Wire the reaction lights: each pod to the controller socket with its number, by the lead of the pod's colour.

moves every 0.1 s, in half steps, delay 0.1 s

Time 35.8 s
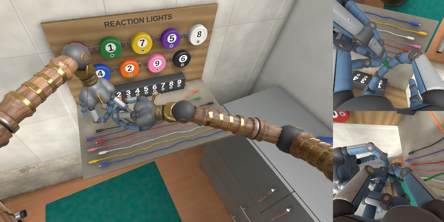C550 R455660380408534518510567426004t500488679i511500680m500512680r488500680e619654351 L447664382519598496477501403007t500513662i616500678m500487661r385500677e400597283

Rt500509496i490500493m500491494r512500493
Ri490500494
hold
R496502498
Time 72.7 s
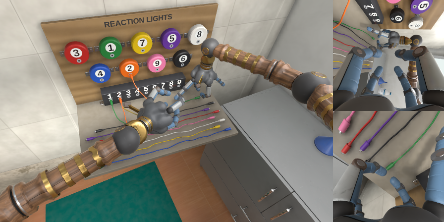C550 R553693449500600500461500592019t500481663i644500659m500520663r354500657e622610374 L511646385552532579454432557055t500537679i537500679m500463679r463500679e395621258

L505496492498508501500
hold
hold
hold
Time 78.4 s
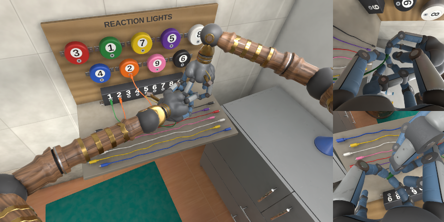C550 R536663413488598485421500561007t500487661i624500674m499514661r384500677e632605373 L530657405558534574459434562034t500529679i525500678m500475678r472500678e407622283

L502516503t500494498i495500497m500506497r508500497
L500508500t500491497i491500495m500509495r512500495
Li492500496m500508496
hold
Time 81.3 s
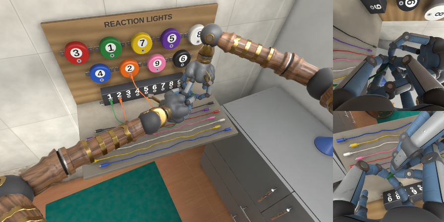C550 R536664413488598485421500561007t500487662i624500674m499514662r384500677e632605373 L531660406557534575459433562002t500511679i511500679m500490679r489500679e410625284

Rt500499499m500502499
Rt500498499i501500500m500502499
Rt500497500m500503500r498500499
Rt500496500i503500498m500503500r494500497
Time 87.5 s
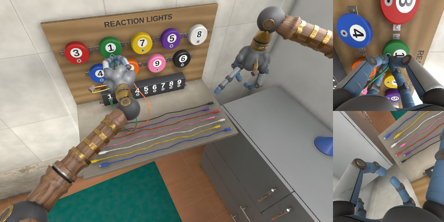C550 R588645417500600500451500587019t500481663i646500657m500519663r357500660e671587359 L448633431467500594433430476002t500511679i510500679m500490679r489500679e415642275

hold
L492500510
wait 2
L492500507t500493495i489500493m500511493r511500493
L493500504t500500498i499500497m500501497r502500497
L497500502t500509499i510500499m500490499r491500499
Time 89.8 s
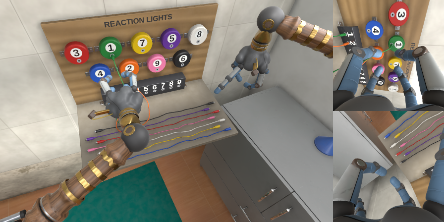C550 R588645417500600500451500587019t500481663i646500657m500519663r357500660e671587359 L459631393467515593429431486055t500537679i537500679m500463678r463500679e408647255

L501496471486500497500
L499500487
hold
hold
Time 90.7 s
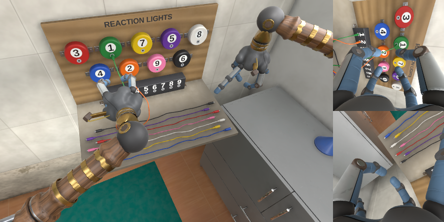C550 R588645417500600500451500587019t500481663i646500657m500519663r357500660e671587359 L459629386467527590427432494060t500540680i540500680m500461680r460500680e406644255

Lt500550494i574500478m500448494r426500478
Li544500477r456500476
Lt500513496i522500485
Li510500492r489500492
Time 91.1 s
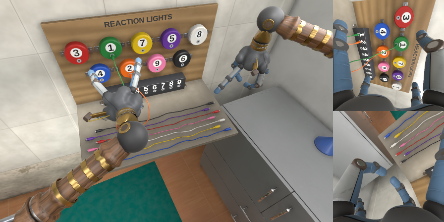C550 R588645417500600500451500587019t500481663i646500657m500519663r357500660e671587359 L459629386467527590427432494193t500606680i635500666m500394680r366500667e406644255

Lt500501500i505500496
Lt500499500r497500498
Rt500496503i498500502m500504503r498500498
Rt500477514i490500508m500523514r507500505
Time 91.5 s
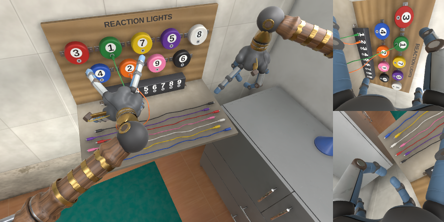C550 R588645417500600500451500587019t500481663i646500657m500519663r357500660e671587359 L459629386467527591427432494196t500610679i645500658m500390679r355500658e406644255

Rt500448520i477500516m500554520r520500513
Rt500431514i469500518m500574513r524500514
Rt500439502i474500513m500567501r518500509
Rt500460495i484500507m500541495r514500504
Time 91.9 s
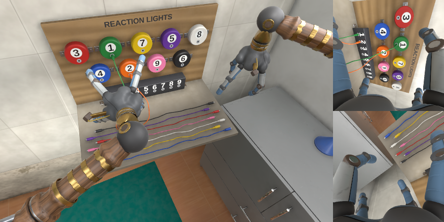C550 R588645417500600500451500587119t500430684i626500672m500569684r376500674e671587359 L459629386467527591427432494196t500610679i646500658m500390679r354500658e406644255

Rr507500502
Rr504500501
hold
R495500496500498500500t500511500i494500500m500495500r506500500 L495502496500500496500t500494500m500506500
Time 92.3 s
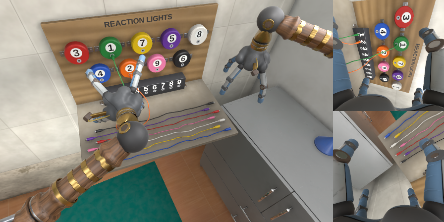C550 R588645417500600500451500587195t500391679i610500679m500609679r389500679e671587359 L459629386467527591427432494196t500610679i646500658m500390679r354500658e406644255

R491500493501494502500t500514500i489500500m500489500r511500500 L491504493498502492500t500489500m500511500
R482500490501486506500i488500500m500488500r511500500 L487506489495502484500t500488500m500511500
R473500486502478508500t500506500i489500500m500489500r511500500 L480510486495504475500t500491500m500511500
R468500482503472510500t500505500i489500500m500489500r511500500 L476514484493504469500t500494500m500511500
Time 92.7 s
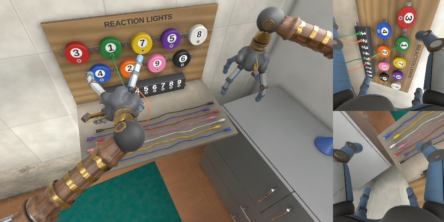C550 R587645417499600500447499585179t500402679i601500679m500601679r399500679e671588359 L459630386469530590424435496183t500601679i646500658m500399679r354500658e406644252

R465498481506470510500t500504500i489500500m500489500r511500500 L474516483489504467500t500495500m500511500
R464498482507468512500t500505500i489500500m500489500r511500500e517520485 L475518482488504465500t500495500m500511500
R464500482504468511500t500507500i489500500m500489500r511500500e515522486 L474516483488504465500t500493500m500511500
R464502482506470510500t500508500i489500500m500489500r511500500e513524487 L473516481488504465500t500493500m500511500
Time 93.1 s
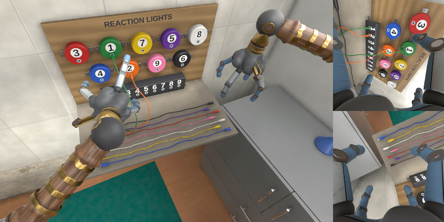C550 R580645414491600503431492572159t500408679i587500679m500587679r412500679e671591358 L454633383480542589411455501160t500592679i646500658m500412679r354500658e405646243

R464502482507470512500t500508500i488500500m500489500r511500500e515526486 L475518482488504465500t500492500m500511500
R463500480509470511500t500508500i488500500m500489500r511500500 L474516483487502466500t500492500m500511500
R464500479509470511500t500509500i488500500m500488500r512500500 L474516483487502466500t500492500m500512500
R464500482509470511500t500509500i488500500m500488500r512500500 L474516483487502466500t500492500m500512500
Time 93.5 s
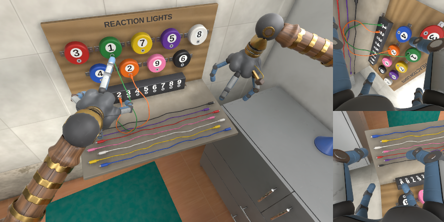C550 R572645411482598504417482553136t500418679i574500679m500574679r425500679e671594358 L450637379495553585402480506138t500583679i646500658m500425679r354500658e405647236

R464500482511470510500t500509500i488500500m500488500r512500500 L475518482487502466500t500492500m500512500
R464500482511470510500t500510500i488500500m500488500r512500500 L475518482485502467500t500492500m500512500
R465500481511470510500t500512500i488500500m500487500r513500500e517520485 L474518483485502467500t500490500m500513500
R464500482512470509500t500512500i487500500m500487500r513500500e514522485 L474516483485502467500t500488500m500513500e490488506
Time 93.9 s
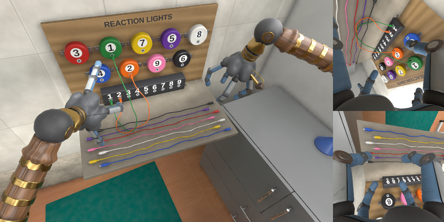C550 R563645407472596507408471527107t500431679i558500679m500558679r441500679e671599357 L445641375512561578401510508110t500571679i646500658m500441679r354500658e405648232

R464500482512472509500t500512500i487500500m500487500r513500500e512528486 L474516483485500467500t500488499m500513494
R463500480513472511500t500512500i487500500m500487500r513500500e513532483 L474518483483500468500t500487500m500513489
R464502479515472510500t500512500i494500500m500494500r506500500e513530483 L474518483483502468500t500488500m500512486
R465500481515472510500t500512500i495500500m500495500r506500500e510528485 L475516482483502468500t500488498m500511489
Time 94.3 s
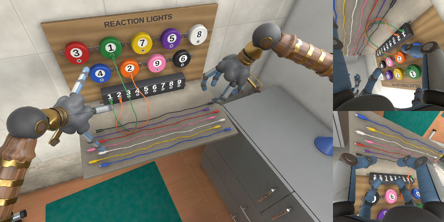C550 R555645403464593509407463503076t500447679i542500679m500542679r457500679e670603357 L440644372529565570407535505078t500556679i646500658m500459674r354500658e404647229

R464500482515472510500t500512500e510530485 L475518482483500468500t500487491m500504494
R463500480517472509500t500502499i493500498m500493498r508500498e511528484 L476518487483498471500t500489489m500504498
R463502480517472509500t500502500i499500500m500499500r501500500e511526484 L478518490480496475500t500489487m500504499
R464502482517472509500t500503500 L482518497476490479500t500490493m500501500
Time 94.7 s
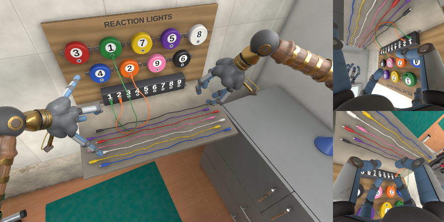C550 R547645400455589511412458479057t500460679i537500679m500537679r463500679e669607356 L435648369544565562418557499052t500539671i646500658m500468663r354500658e404647229

R464502482517474509500t500504500m500502500 L489520504473484486500t500498501i498500502m500504498r501500501
R465500481520474509500i501500500m500501500r499500500 L492518510474480492500t500504503i500500499m500501500r500500499
R465502481520474509500 L494518513474478495500t500500498
R464502479520474509500 L494518513474478495500t500497496i501500499r499500499
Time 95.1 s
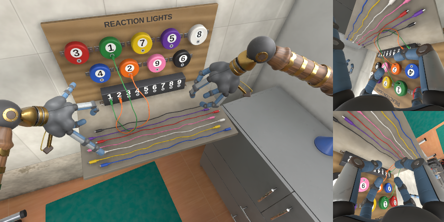C550 R540645397449585512420457458055t500462679i537500679m500537679r463500679e668611356 L433651369547569555426565482042t500533667i645500658m500471662r354500658e402643234

R463500480520474507500 L493518511474476495500t500495497
R464500482520476507500e509518488 L491516512475476496500t500497499e482462543
R463502480521476508500e514518485 L493518511475476496500
R463502480523476507500e511524484 L494516513476474498500i503500497r497500497
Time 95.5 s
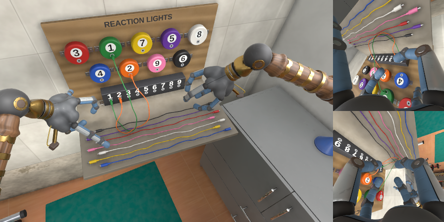C550 R531645393440579514434462435055t500463679i537500679m500537679r463500679e666615356 L431656373540579547435561454040t500530663i644500660m500471663r356500660e399637241

R465500481523476507500e509526483 L494516513476472498500t500499500
R465502481523478507500e509526483 L495518512476474498500
R463502480524478509500e509524483 L493518511477474500500
R463500480524478509500 L493518511477472500500
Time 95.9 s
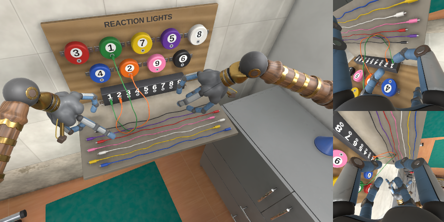C550 R524645390434574515448470420055t500463679i537500679m500537679r463500679e665618356 L430659375534585539447552433039t500529663i644500660m500471663r356500660e397632248

R464502482525478506500 L492518514479470501500
R464502482525480506500 L494518513480472502500
R463500480526480508500 L494518513480472502500
R464502479526480508500 L494518513480470502500
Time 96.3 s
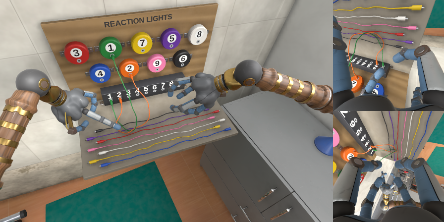C550 R515645386427566517466486407055t500463679i537500679m500537679r463500679e662622356 L429664379526592530466537414038t500529663i644500660m500471663r356500660e397627256

R464502479526480505500 L494518513480470502500
R464502482527482507500 L494518510480470505500
R463502480527482507500 L495518512482470506500e510472557
R463502480527482507500 L494518513482470506500
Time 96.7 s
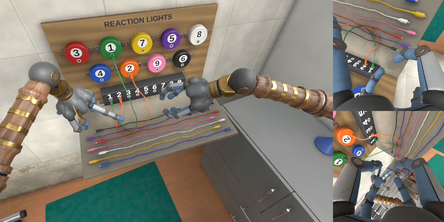C550 R507644383421559518480504402055t500463679i537500679m500537679r463500679e660625356 L427667382518596520486522404038t500529663i644500660m500471663r356500660e399624265

R463502480529484506500 L491518512484468507500
R464502482529484506500 L494518513484468507500
R463502480529484506500 L495518512486470508500
R463502480529484506500 L495520512486470508500
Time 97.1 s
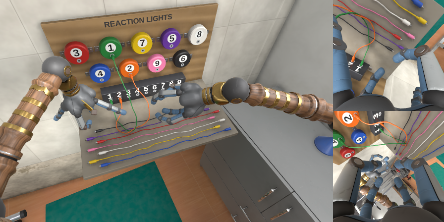C550 R499644380416551520493525404055t500463679i537500679m500537679r463500679e656628356 L426671385510599510510509401038t500529663i644500660m500471663r356500660e401620274

R464502479529486506500 L495522512486470508500
R465502481529488506500 L493528509489476509500
R463502480529486506500 L496536505494486506500e519496533
R463502480529486506500 L498544501498492504500e518504522
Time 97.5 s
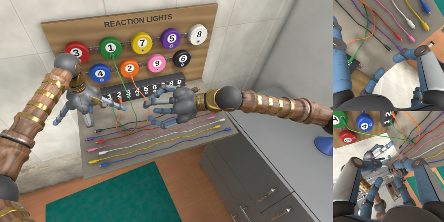C550 R492644377413544521501543410055t500463679i537500679m500537679r463500679e652631356 L425675387503600502529501404038t500529663i644500660m500471663r356500660e406619282

R465502481529490506500 L497550499e516512516
R472502484524492505500 L501552497
R479502489515494502500 L501550497
R489500493508498502500 L499540498
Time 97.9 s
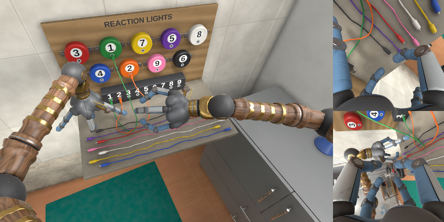C550 R484644373409536521507563423055t500463679i537500679m500537679r463500679e648635356 L425687388501600500534500406038t500529663i644500660m500471663r357500660e408622283

L500528496
L498514497
hold
L499502498
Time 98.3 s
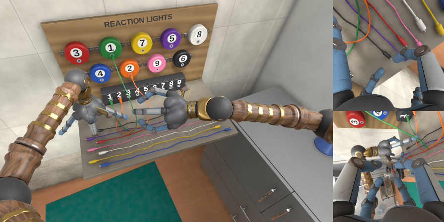C550 R483644373409534522507566425055t500463679i537500679m500537679r463500679e647636356 L425693388500600500534500406038t500529663i644500660m500471663r357500660e409625283

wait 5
L501500497
hold
hold
hold
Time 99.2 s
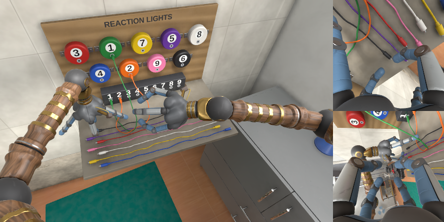C550 R483644373409534522507566425055t500463679i537500679m500537679r463500679e647636356 L425693388500600500534500406038t500529663i644500660m500471663r357500660e409625283

L499506498t500495500i502500498m500505500r498500498
L499512498
L499522498t500495500m500505500
L498530501t500495500i503500497m500505500r497500497
L498534501t500499500m500502500
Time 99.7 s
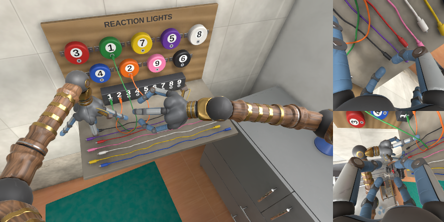C550 R483644373409534522507566425055t500463679i537500679m500537679r463500679e647636356 L425695388500600500534500406029t500524663i643500661m500476663r358500661e410626283

L500534500500502500500t500498498i503500498m500503498r497500497
L499530498t500499500i504500496m500502500r496500496e511502514
L499524498t500498499i503500497m500502499r496500497e508498514
L498514497t500497499i497500502m500504498r498500499
